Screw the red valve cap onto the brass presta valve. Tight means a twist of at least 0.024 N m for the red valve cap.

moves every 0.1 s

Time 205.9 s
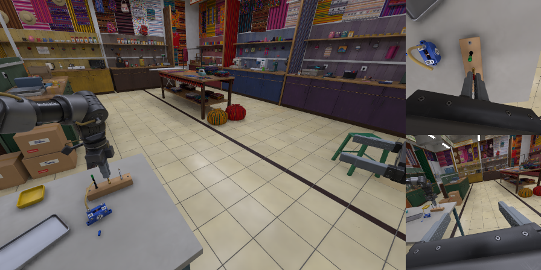C527 R592553339436507577577494564110e655589243 L406608373500600500486500599006e399524312

L500500500500565500500e499501500
L500500500500565500500e499500499
L500500500501565500500e499500500
L500500500500564499500e499501499
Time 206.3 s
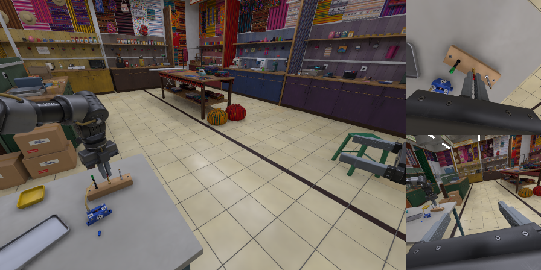C527 R592553339436507577577494564110e655589243 L406608373500600500569500572006e398525312

L500500500500564499500e499501500
L500500500500564500500e499501500
L500500500501565500500
L500500500501565500500e499499499
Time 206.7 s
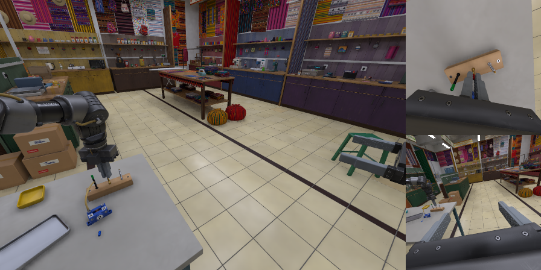C527 R592553339436507577577494564110e655589243 L406608373500600500600500492006e398524312

L500500500500564500500e499503500
L500500500500564500500
L500500500500564499500e499501500
L500500500500564499500e499502500
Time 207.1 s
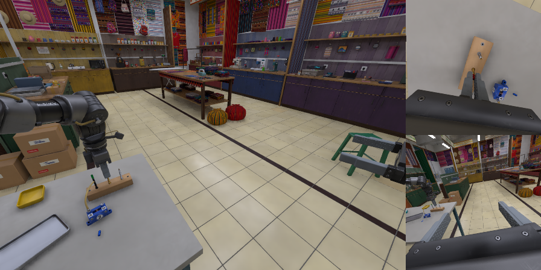C527 R592553339436507577577494564110e655589243 L406608373500600500556500417006e398524312

L500500500500565500500e499502501
L500500500500565500500
L500500500500560500500
L500500500500539500500
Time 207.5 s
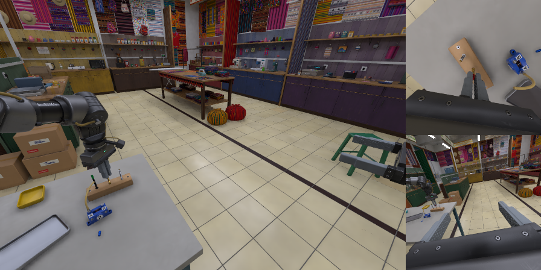C527 R592553339436507577577494564110e655589243 L406608373500600500475500403006e399523312

L500500500500517500500
hold
hold
hold
L500500500500494500514
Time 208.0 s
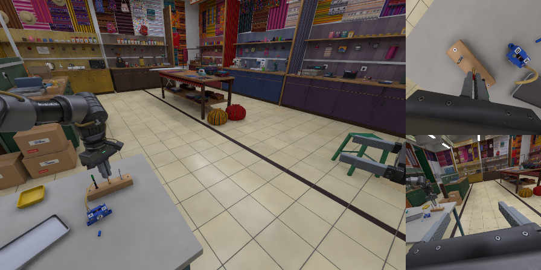C527 R592553339436507577577494564110e655589243 L406608373500600500468500405006e399523312

L500500500500485500508
L500500500500466500500
L500500500500449500500
L500500500500439500500
